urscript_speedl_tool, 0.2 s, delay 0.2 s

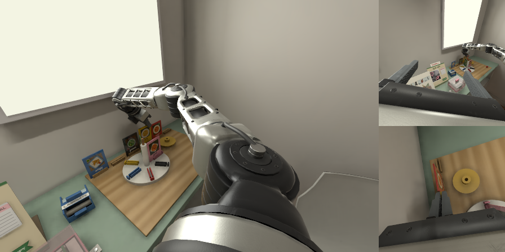R -211 347 659, 26 83 49, 82 8 -57, 3. L -329 34 -229, -30 11 95, 94 22 27, 110. Base. Head -70 28. Camera 472, 0 47 88, 100 0 0

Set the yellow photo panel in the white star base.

speedl(in_tool([0.066, 0.008, -0.098, 0.28, -0.05, -0.47]), a=5) # right
rq_move(255) # right
speedl(in_tool([0.000, 0.000, 0.000, 0.00, 0.00, 0.00]), a=5) # left
rq_move(0) # left
set_base([0.000, 0.000, 0.00])
set_head([0.00, 0.00])
